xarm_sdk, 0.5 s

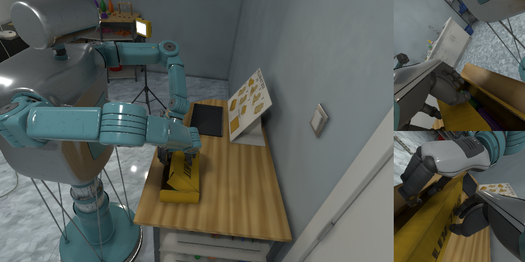R 487 -15 133, 12 1 -99, 2 100 1, 25, tips 15 26 125, 20 65 125, 4 67 125. L 392 -17 123, 14 -15 -98, 35 93 -10, 26, tips 17 -26 124, 22 -67 126, 4 -67 126. Base. Camera 493 -697 818, 1 79 -62, 99 7 9
right.set_servo_cartesian([486.8, -15.3, 132.5, 179.1, 6.7, 179.0])
right.set_gripper_position(221)
right.move_thumb(14.8, 26.4, 124.5)
right.move_index(20.4, 65.4, 125.4)
right.move_middle(3.7, 67.4, 124.9)
left.set_servo_cartesian([391.9, -16.9, 122.9, -174.4, 10.3, 160.7])
left.set_gripper_position(228)
left.move_thumb(16.9, -26.4, 124.4)
left.move_index(21.6, -67.2, 125.5)
left.move_middle(3.8, -67.1, 125.7)
base.move(0.0, 0.0, 0.0)

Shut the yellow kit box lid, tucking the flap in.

right.set_servo_cartesian([466.5, -15.9, 114.4, 180.1, 5.9, 180.1])
right.set_gripper_position(248)
right.move_thumb(14.7, 26.6, 124.5)
right.move_index(23.4, 71.5, 126.4)
right.move_middle(3.8, 67.0, 124.6)
left.set_servo_cartesian([377.5, -16.8, 105.2, -174.5, 21.7, 161.1])
left.set_gripper_position(248)
left.move_thumb(9.3, -24.0, 123.7)
left.move_index(21.6, -67.1, 125.5)
left.move_middle(3.8, -67.0, 125.7)
